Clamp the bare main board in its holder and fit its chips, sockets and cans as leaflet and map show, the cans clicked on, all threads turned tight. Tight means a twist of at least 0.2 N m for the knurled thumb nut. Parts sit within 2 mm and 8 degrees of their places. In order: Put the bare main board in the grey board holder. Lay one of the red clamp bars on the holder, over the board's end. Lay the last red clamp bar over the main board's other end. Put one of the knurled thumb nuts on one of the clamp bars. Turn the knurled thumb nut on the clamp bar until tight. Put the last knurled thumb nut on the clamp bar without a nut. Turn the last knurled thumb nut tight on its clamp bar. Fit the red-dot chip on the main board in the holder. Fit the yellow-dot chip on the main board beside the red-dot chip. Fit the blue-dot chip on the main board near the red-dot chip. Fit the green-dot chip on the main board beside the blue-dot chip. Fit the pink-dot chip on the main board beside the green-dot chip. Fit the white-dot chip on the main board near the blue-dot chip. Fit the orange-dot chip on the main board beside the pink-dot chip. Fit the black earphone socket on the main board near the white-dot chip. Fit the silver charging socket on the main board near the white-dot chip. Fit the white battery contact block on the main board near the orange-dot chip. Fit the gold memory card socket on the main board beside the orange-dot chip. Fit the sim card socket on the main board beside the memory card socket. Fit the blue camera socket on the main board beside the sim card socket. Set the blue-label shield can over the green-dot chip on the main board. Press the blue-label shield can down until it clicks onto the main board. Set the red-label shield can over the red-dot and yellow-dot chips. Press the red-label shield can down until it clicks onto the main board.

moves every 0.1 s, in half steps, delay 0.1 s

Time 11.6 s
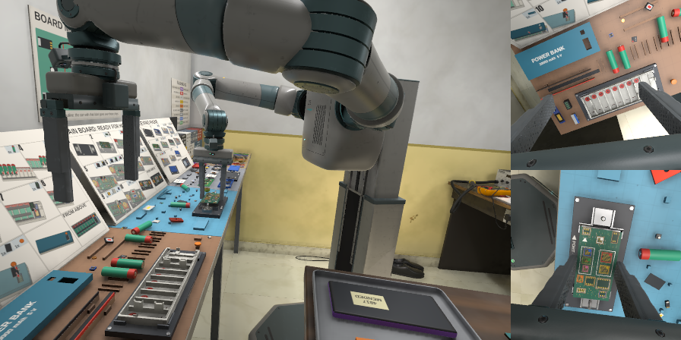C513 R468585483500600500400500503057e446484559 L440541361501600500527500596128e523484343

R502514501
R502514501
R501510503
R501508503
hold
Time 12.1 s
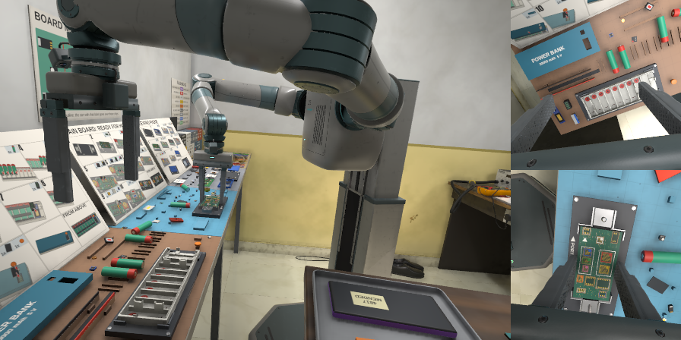C513 R468588483500600500400500503057e446486558 L440541361501600500527500596128e523484343

hold
hold
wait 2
R502500501500500500510
R502500501500500500509
hold
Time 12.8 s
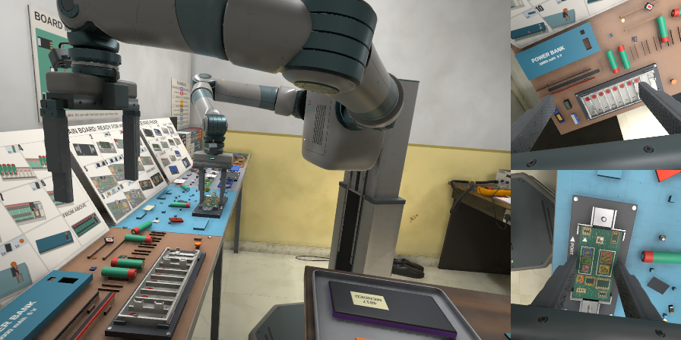C513 R468588483500600500400500503067e446487558 L440541361501600500527500596128e523484343

hold
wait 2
R503490504
R503478504
R500460509
R499448520500500500506
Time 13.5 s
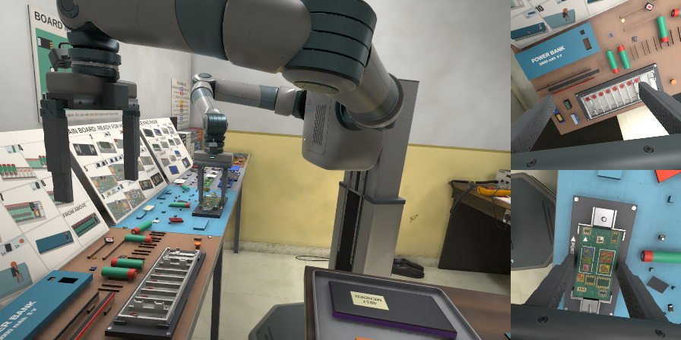C513 R468587483500600500400500503066e446486558 L440542361501600500527500596128e523484343

R494444546500498500500e512458551
R493448577500496500500e518460583
R486462612500494500500e527468619
R484476638500490500500e537484644
R481488652500490500500e549496661
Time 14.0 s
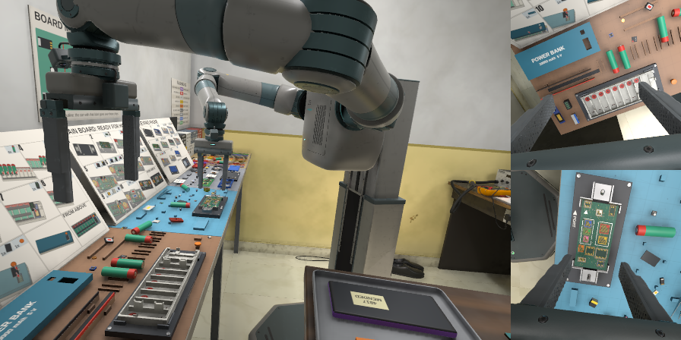C513 R466578495500600500400500501072e448479570 L440542361501600500527500596128e523484343

R481494658500488500500e560502665
R481498661502488501500e571508661
R481498661503488499500e583510665
R483498662503490499500e594516660
R483498662501490498500e605518652
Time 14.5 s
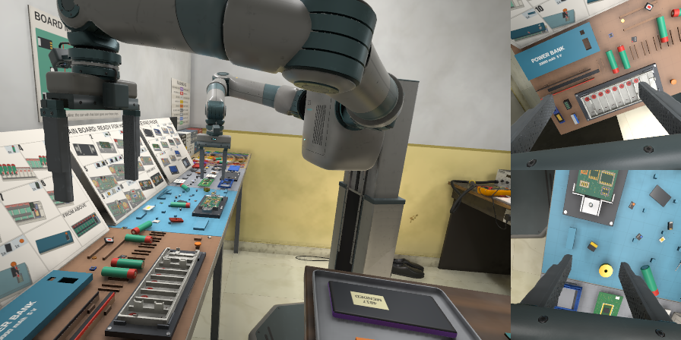C513 R462577525500600499400500493072e460479602 L440541361501600500527500596128e523484343

R488500662502490501500e614524643
R492500662502488501500
R499500661502488501500e635552631
R504498661502488501500
R513498661502490501500
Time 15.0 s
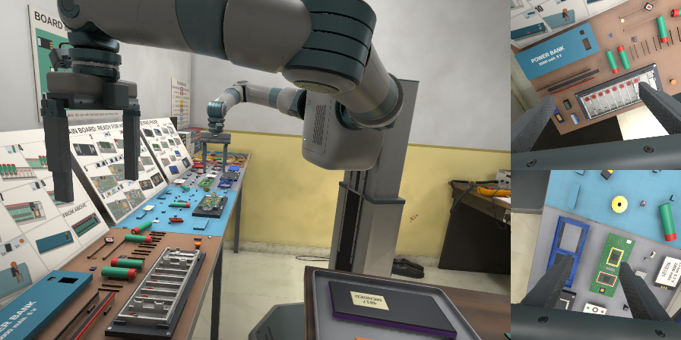C513 R459577556500600499401500486072e483484631 L440541361501600500527500596128e523484343

R517500661503490499500
R522500661503490499500
R523498662503488499500
R524498660502488501500
R524498660502490501500
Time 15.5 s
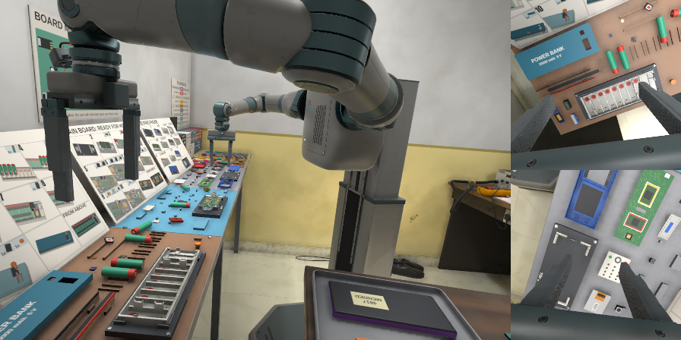C513 R461577584500600499402500479072e513496651 L440541361501600500527500596128e523484343

R524498660502490501500e630552527
R523498662503490499500e616550518
R523498662503488499500e606550511
R524498660503488499500
R524498660502488501500
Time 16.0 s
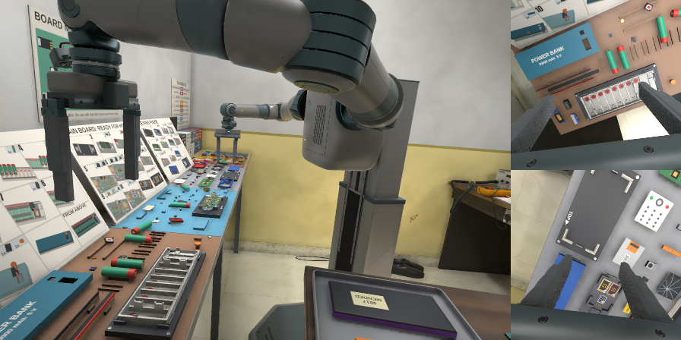C513 R466577618500600499404500471072e540507657 L440541361501600500527500596128e523484343

R524498660502490501500e570526499
R523496662502490501500e553522498
R523496662504490500500e539516497
R522496661504490500500e528508498
R522496661504490500500e516502499
